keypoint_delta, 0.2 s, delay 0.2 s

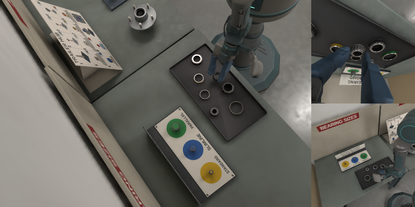R 108 1193 485, -25 83 -49, 72 -18 -67, 36. Camera 1254, -13 94 30, 99 14 0

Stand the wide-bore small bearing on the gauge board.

R466483408512499490494504509
